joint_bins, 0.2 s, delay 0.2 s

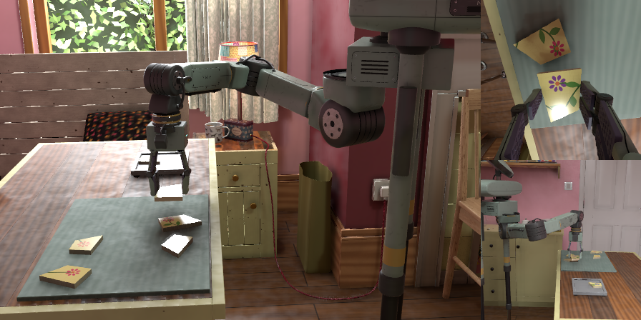R joints 39 98 -79 120 -78 96 -24, 608 152 832, 0 0 -100, 96 27 0, 57. Torso joints 560. Base. Camera 38 1240 1279, 33 -90 -30, -94 -34 -1

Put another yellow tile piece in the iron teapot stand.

148 128 126 115 126 129 41 109 128 128 128 128
